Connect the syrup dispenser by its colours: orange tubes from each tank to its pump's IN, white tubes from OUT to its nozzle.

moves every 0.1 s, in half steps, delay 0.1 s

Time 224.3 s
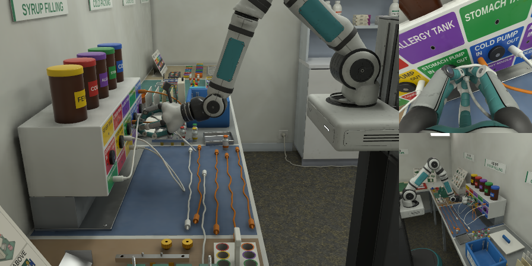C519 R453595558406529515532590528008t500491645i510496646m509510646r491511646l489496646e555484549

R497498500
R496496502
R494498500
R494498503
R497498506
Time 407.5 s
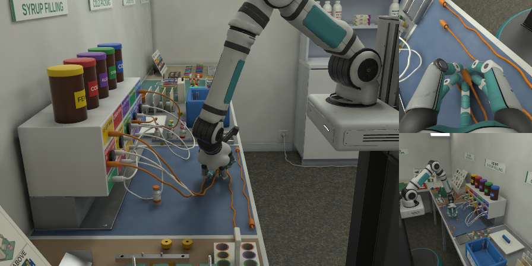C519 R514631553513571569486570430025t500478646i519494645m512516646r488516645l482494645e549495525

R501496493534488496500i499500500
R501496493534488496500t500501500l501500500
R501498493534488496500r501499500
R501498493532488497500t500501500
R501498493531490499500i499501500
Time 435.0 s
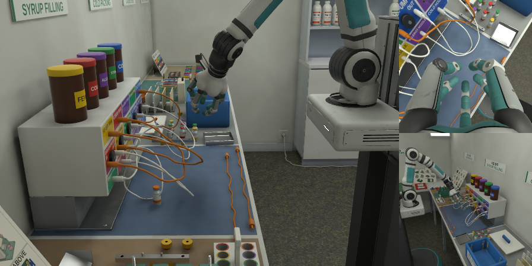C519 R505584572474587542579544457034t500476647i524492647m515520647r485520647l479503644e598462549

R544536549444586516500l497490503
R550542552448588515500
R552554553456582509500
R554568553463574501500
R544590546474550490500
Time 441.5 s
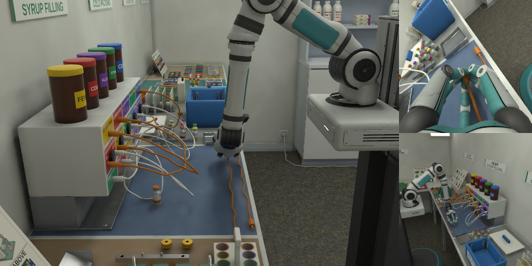C519 R524625591501548588499588452008t500490645i510496646m508510646r492511646l489496646e545495539

hold
hold
hold
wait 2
R490472502499500507500
R477442501499500516500
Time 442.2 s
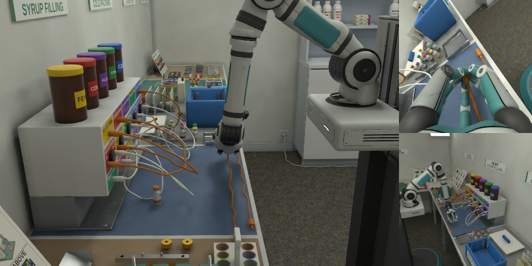C519 R524623591501548588499588452008t500490645i510496646m508510646r492511646l489496646e547492540

R463412499497502524500
R455398496493500526500i469511473m478472471l531510473
R453404495479494514500
R459420495465484497500
R463434496459472489500
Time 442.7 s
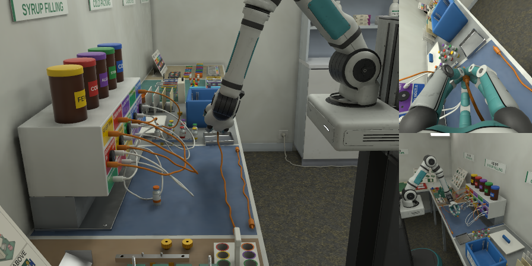C519 R513602590492554584485582445008t500490645i510496646m508510646r492511646l489496646e564477543

R469442496457464488500
R470450494461458492500
R470454494469452496500
R471458493476448500500
R471462493483446506500
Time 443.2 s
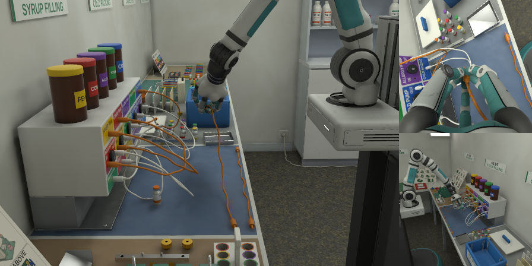C519 R503587587472582550520556419008t500490645i510496646m508510646r492511646l489496646e594463550

R471468493490446510500
R473472494493454513500
R480480495492472514500
R486486498491486516500i470511474m477472471l531510474
R487490499492492517500
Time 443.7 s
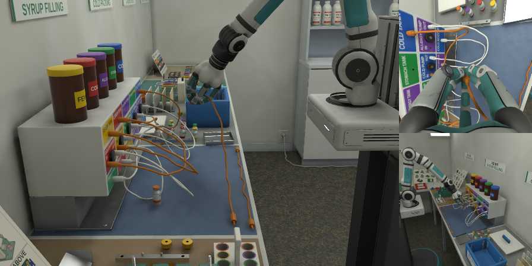C519 R495580584449581528543552427008t500490645i510496646m508510646r492511646l489496646e602461551

R487490499492492517500
R490492496489492517500
R488490495489490517500
R474486495493482529500
R457482493496472540500
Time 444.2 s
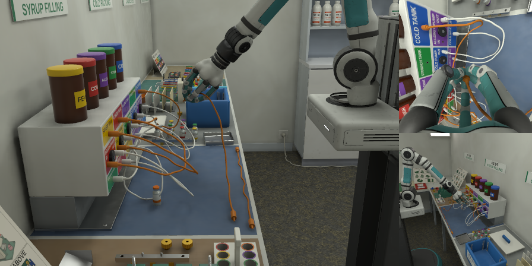C519 R490577582433573515541553426008t500490645i510496646m508510646r491511646l489496646e602461552

R447486495512464541500
R449494494528462534500
R449500494541464532500
R444504492548468533500
R439508493551472533500
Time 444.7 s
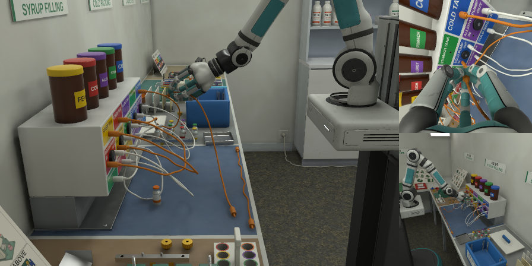C519 R475574580411545501540580455008t500490645i510496646m508510646r491511646l489496646e587465559

R432512494541480527500
R425516496526488519500t500524482i471512475m477472470
R435514497513492512500
R455512499
R480504501501498501500
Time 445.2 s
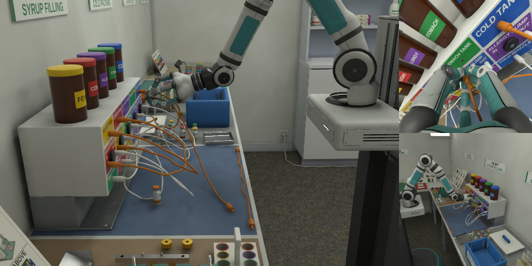C519 R457578579404528498528595484008t500490645i511497646m508510646r491511646l489496646e569475563

R497500500
hold
hold
hold
hold
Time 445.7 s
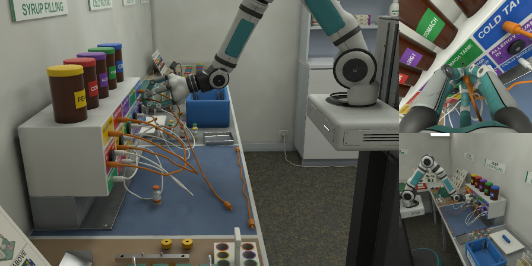C519 R455578579404528498528595484008t500490645i511497646m508510646r491511646l489496646e568475563

Ri471511475m476472469r522472472l530510475
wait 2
R500498500
R494496500
R492496500499498501500
R492498500
R493498502
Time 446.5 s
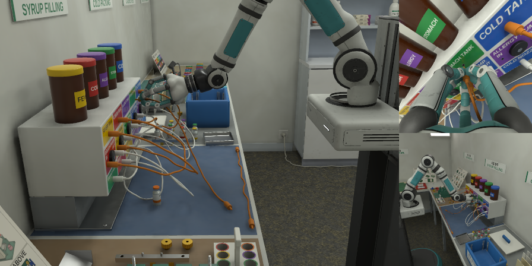C519 R453578579404528497528595484008t500490645i510497646m508510646r491511646l488496646e567476564

R492496500
R492498500
R492498500
R492498500i471510476l530511475
R489498500
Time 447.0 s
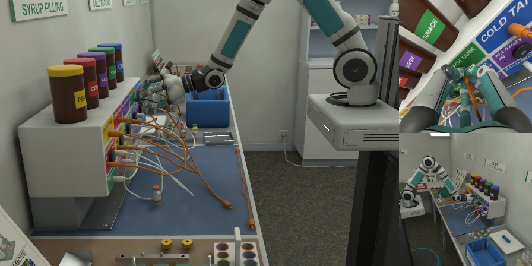C519 R451578579404527497528595484008t500490645i510497646m508510646r491511646l488496646e566477564

R501498501
hold
hold
hold
hold
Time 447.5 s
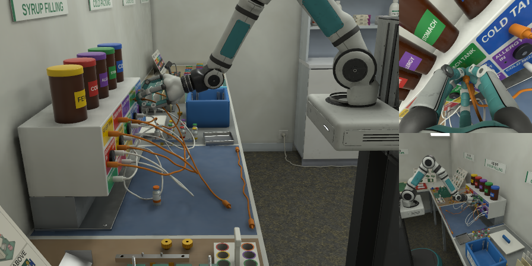C519 R451578579404527497528595484008t500490645i510497646m508510646r491511646l488496646e566477564

hold
R496498499i472511477m476471468r523472471
R489498500
R483498501
R476500500
R473500500
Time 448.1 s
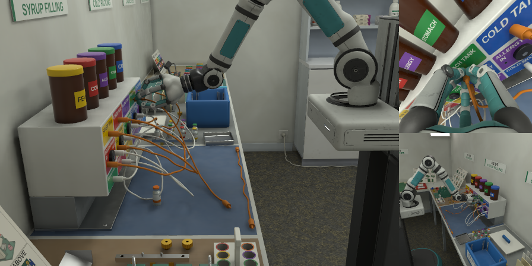C519 R450578579404528497528595484008t500491645i510497646m508510646r492511646l488497646e565477564

R467498500501500501500t500522484i468509473m479471472r521471472l532509473
hold
hold
R490500499t500517488i475508481m483477480r517477480l525508481
R503498500500500500500t500506497i491503495m494492495r506491495l509503495
